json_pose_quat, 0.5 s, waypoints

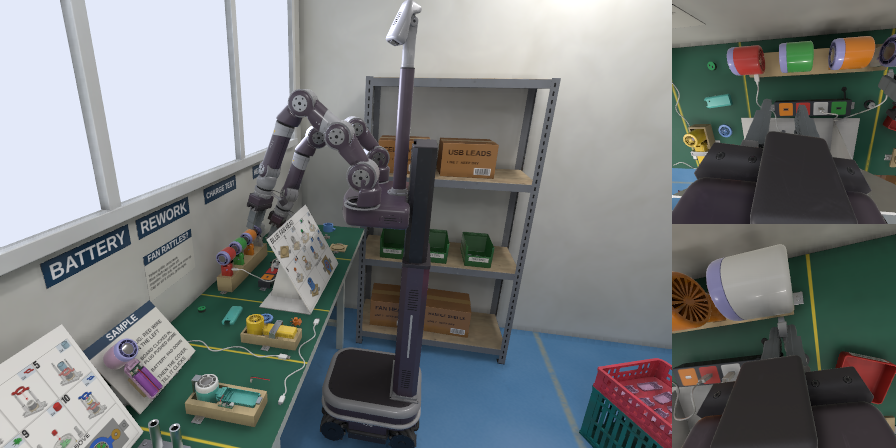R 500 -31 99, 39 4 -92, 1 -100 -4, 11. L 476 201 242, 30 6 -95, -23 -96 -14, 36. Base. Camera -113 1504 744, 19 -92 -33, -98 -21 2
{"right": {"position": [0.500, -0.031, 0.099], "rotation": [0.020, -0.980, -0.003, -0.200], "gripper": 0.011}, "left": {"position": [0.476, 0.201, 0.242], "rotation": [0.050, -0.980, 0.125, -0.146], "gripper": 0.036}, "base": [0.000, 0.000, 0.000]}

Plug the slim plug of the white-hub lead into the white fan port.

{"right": {"position": [0.502, -0.017, 0.094], "rotation": [0.001, -0.975, -0.005, -0.222], "gripper": 0.000}, "left": {"position": [0.492, 0.223, 0.313], "rotation": [-0.058, -0.915, 0.160, -0.367]}}
